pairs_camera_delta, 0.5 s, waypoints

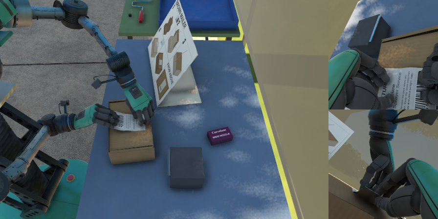R -178 33 989, 87 27 41, 49 -60 -63, 0, tips 15 41 124, 20 54 126, 4 54 125, -12 50 121, -28 51 109. L -94 35 1003, 3 66 75, -64 -57 52, 20, tips 14 -29 124, 21 -64 125, 4 -64 125, -12 -65 122, -28 -67 109. Base. Camera 876, 0 -65 -76

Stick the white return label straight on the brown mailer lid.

R: position x=+1 y=+0 z=+0 rotation rx=+0.0 ry=-0.1 rz=+0.1 grip=+15 thumb thumb_x=+0 thumb_y=-11 thumb_z=+0 index index_x=+0 index_y=+8 index_z=+0 middle middle_x=+0 middle_y=+8 middle_z=+0 ring ring_x=+0 ring_y=+11 ring_z=+0 little little_x=+0 little_y=+12 little_z=+0 | L: position x=+0 y=+4 z=+6 rotation rx=+0.0 ry=-0.1 rz=+0.1 grip=-1 thumb thumb_x=+2 thumb_y=-1 thumb_z=+1 index index_x=+0 index_y=+0 index_z=+0 middle middle_x=+0 middle_y=+0 middle_z=+0 ring ring_x=+0 ring_y=+0 ring_z=+0 little little_x=+0 little_y=+0 little_z=+0 | base forward=+0 left=+0 turn_left=+0.0
